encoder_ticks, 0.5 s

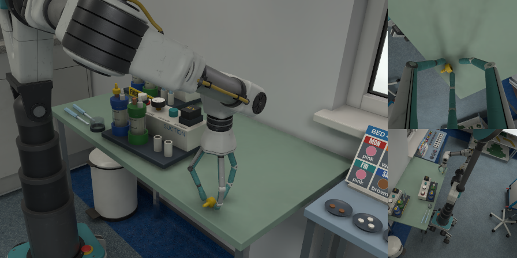R joints 71 102 -98 111 -97 62 -112, 284 -503 817, 0 0 -100, 54 -84 0, 40, tips 0 -27 200, 23 13 200, -23 13 199. Torso joints 379. Base. Camera -241 -1096 1394, 55 72 -44, 80 -59 3
2851,3206,936,3305,946,2757,769,40,0,-27,200,23,13,200,-23,13,199,379,0,0,2048

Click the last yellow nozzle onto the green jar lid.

2851,3206,936,3306,946,2757,769,15,0,-15,198,23,13,200,-10,6,196,379,0,0,2048
